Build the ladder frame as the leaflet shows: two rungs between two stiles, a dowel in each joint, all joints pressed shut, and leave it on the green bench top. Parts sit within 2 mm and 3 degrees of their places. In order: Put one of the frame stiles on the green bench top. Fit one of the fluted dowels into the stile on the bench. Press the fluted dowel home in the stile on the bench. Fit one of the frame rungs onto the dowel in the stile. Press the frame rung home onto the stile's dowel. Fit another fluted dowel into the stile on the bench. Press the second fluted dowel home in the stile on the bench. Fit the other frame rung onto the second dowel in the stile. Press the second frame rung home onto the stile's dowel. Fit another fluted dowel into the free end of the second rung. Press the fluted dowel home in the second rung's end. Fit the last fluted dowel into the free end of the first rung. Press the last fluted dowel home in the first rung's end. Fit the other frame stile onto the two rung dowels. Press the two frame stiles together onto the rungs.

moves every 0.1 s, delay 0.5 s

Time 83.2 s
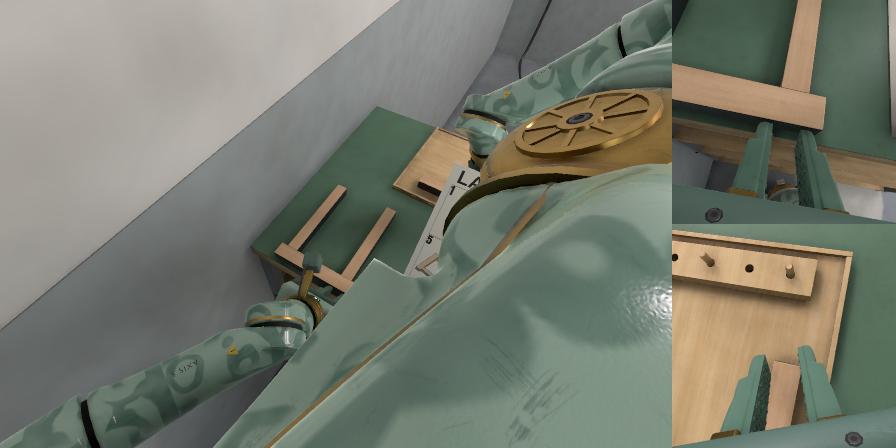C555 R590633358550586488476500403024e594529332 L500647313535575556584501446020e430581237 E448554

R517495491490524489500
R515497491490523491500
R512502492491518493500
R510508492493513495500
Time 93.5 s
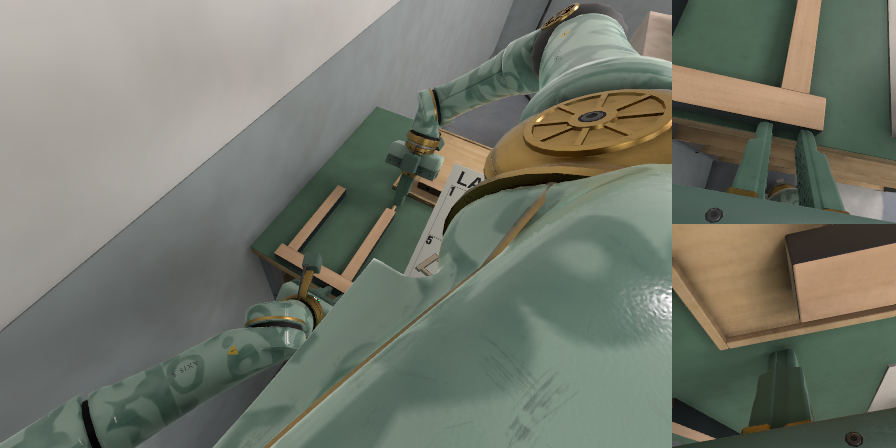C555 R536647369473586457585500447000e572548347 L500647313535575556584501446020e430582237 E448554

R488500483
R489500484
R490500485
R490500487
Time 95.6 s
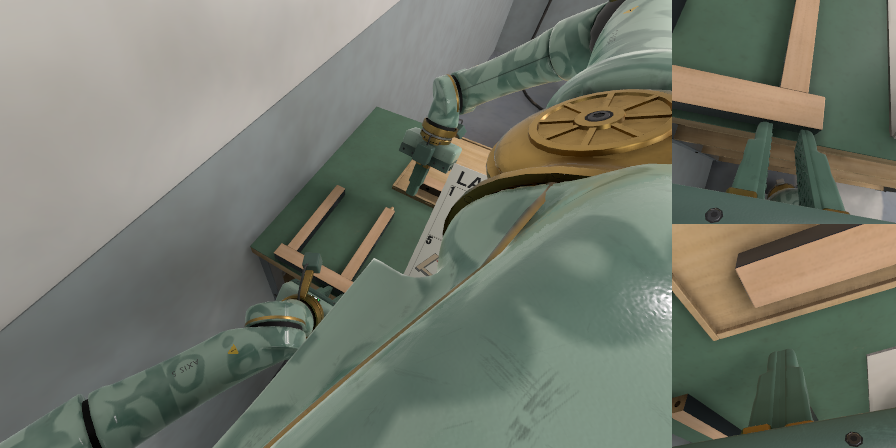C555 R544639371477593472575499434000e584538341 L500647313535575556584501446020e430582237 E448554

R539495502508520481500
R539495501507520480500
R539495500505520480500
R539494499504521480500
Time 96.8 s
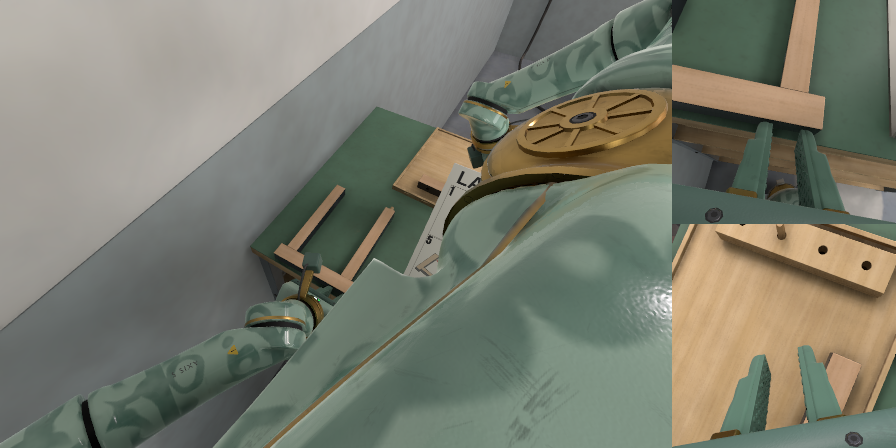C555 R592633372548588499498500400024e593531334 L500647313535575556584501446020e430582237 E448554

R528500493493515486500
R521506493495511490500
R513510495497506494500
R507510496
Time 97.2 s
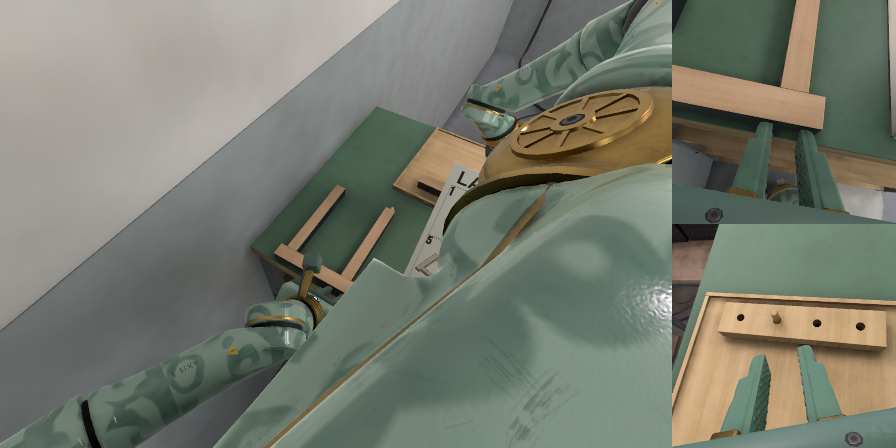C555 R608630371568570478469500405024e587537339 L500647313535575556584501446020e430582237 E448554

R503506498
R501502499
hold
hold
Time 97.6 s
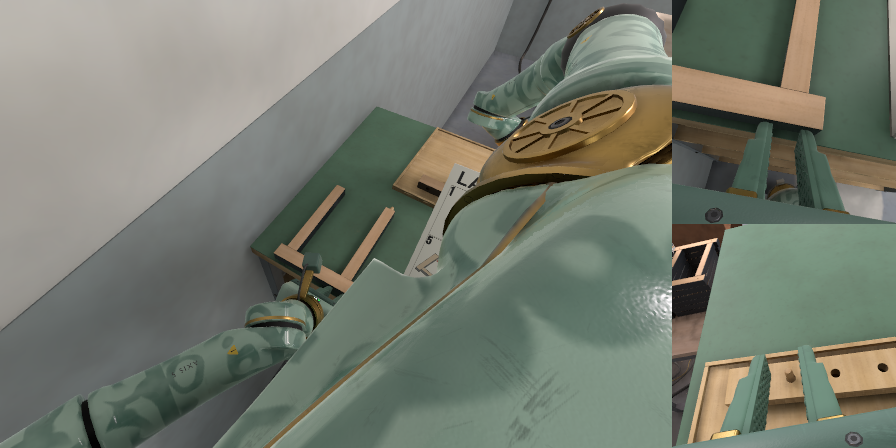C555 R620631368574552457449500414024e578548344 L500647313535575556584501446020e430582237 E448554

hold
hold
R500501500 L499500499
R500504500 L496500500
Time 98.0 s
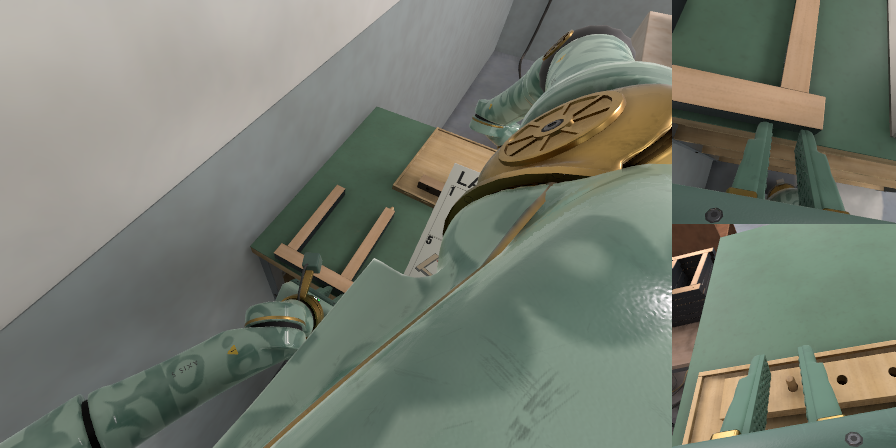C555 R622633368574550455447500415024e576552344 L500647313535575556584501446020e430582237 E448554

R500507499 L490500503
R501509499499500500500 L483500507
R501510499 L477500512
R500510500 L473500516500499500500
R500508500 L471500518
R500505500 L471500517
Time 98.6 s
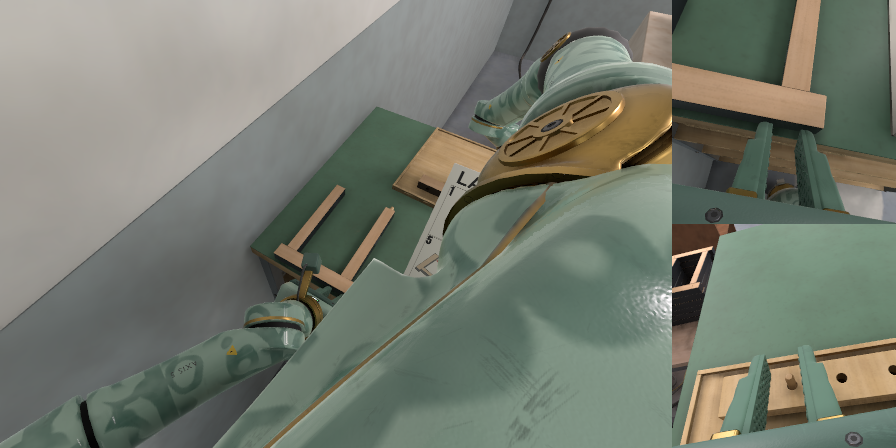C555 R622635368574550455447500415024e575554344 L498647313535575556584501446020e429581237 E448554

R500502500 L471500517
R500500500500500500476 L473501516e499485508
L479500513e501489507
L486499511
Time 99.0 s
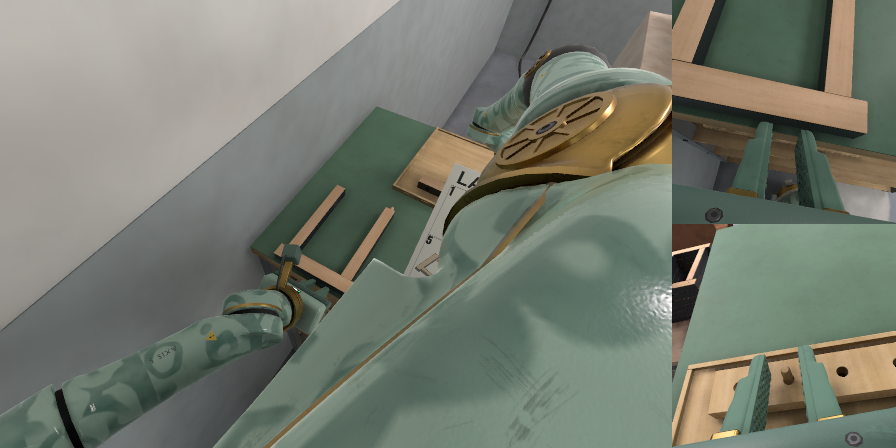C555 R622639367574549454447499415024e572559344 L489647319534575556585501447020e425575239 E448554

R500496499 L494499506
R500491500 L498499503500499500500
R498482500501500501500
R495476501501498502500 L500500500
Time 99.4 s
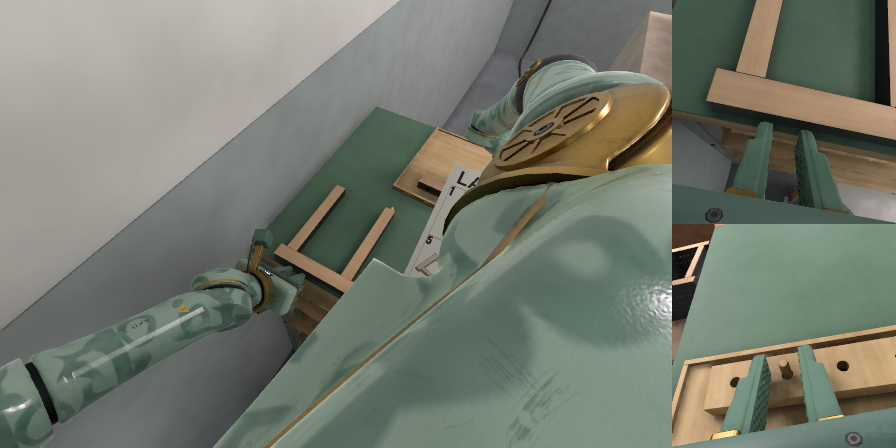C555 R622640368574549454447499415006e571560344 L477647326534575556585501447020e425569243 E448554

R486478503503494506500
R474485507505490510500
R462494510506485514500
R454501513506481518500
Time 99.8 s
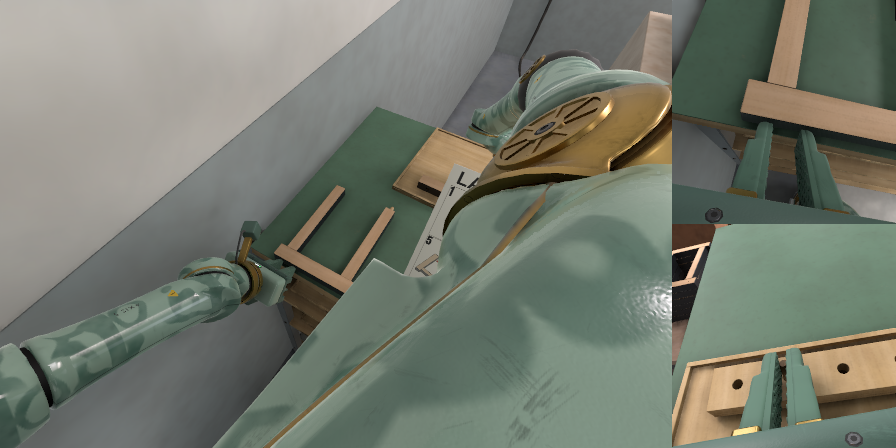C555 R622639368574549454447499415006e572558344 L474647328534575556585501448020e425567244 E448554

R450505514506480520500
R448505514505480521500
R448505513503480521500e511492491 Le500500501
R448505513502480521500
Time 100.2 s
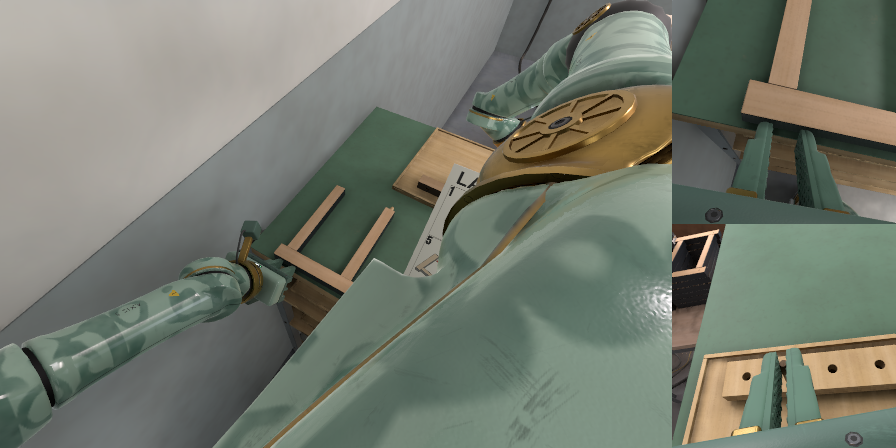C555 R614630370573560466457500410006e583541342 L474647328534575557585501448020e426568244 E448554

R447505512500479521500
R446504511499479521500
R446503511497480521500
R446503510495480522500
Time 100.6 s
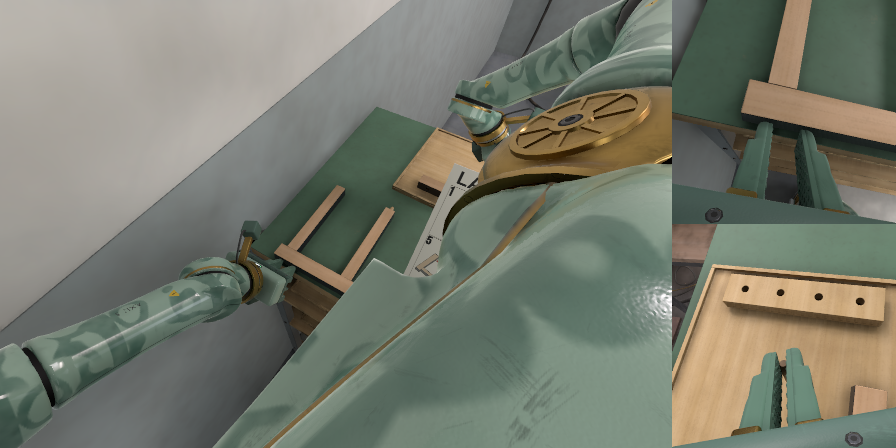C555 R596631375562578488482499402006e587535339 L474647328534575557585501448020e426568244 E448554

R446503510494479521500
R447502509493479520500
R447501508491479520500
R447501507490480519500
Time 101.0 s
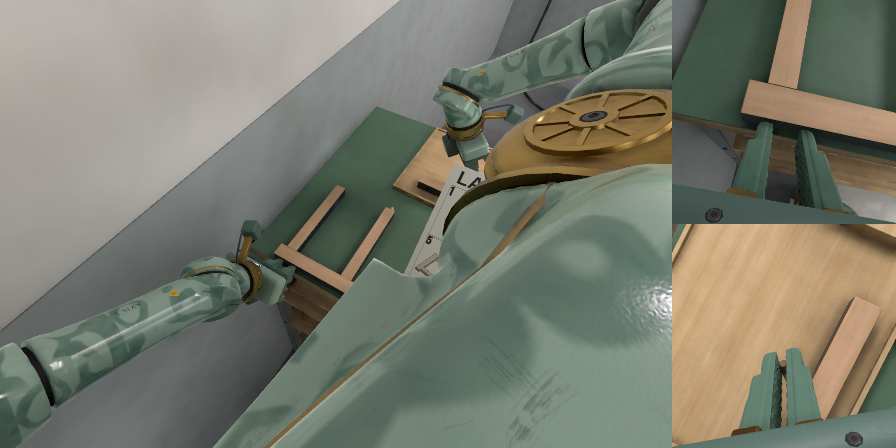C555 R572633381534594504515499401006e589534337 L474647328534575557585501448020e426567244 E448554

R447501507488480518500
R448501506487479516500
R449501505486479515500
R451500504486480514500
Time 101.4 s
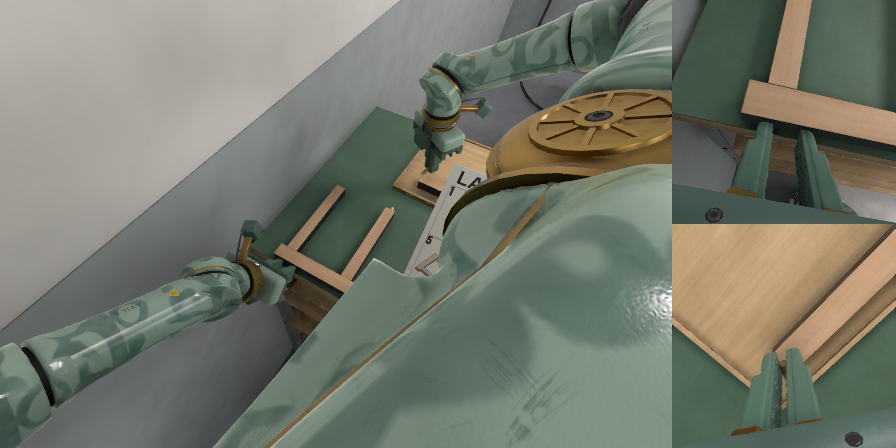C555 R549634385504600501544499410006e585537341 L474647328534575557585501448020e426567244 E448554

R455500501487483512500
R462501497489486509500
R474502494493491506500e466511506
R486503494497496503500
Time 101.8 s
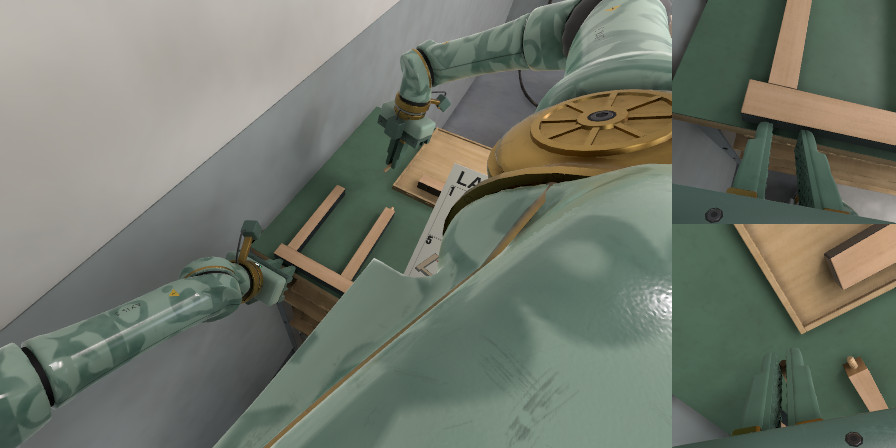C555 R528634387482596480569498428006e571545348 L474647328534575557585501448020e426567244 E448554

R495502496
hold
hold
hold
